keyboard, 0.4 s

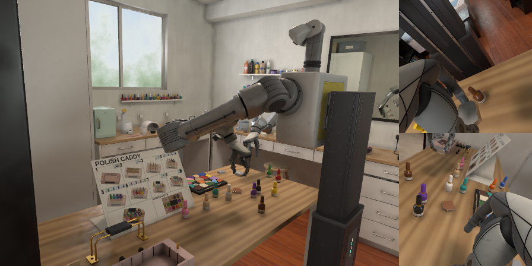R 340 427 1549, 15 96 -25, -80 -3 -59, 36, tips 13 15 134, 16 87 136, 7 47 81, -11 43 71. L 202 407 1178, 0 100 1, -87 -1 50, 21, tips 14 -24 134, 16 -75 135, 7 -48 68, -11 -46 60. Base. Camera 579, 1 19 98, 100 -3 0

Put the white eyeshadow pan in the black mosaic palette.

R> a18 r11 w13 k12 e10 l6 x4 thumb 0 3 0 index 0 -6 0 middle 0 0 -1 ring 0 1 0 L> a1 r15 w39 i4 e7 j7 x15 thumb -1 0 0
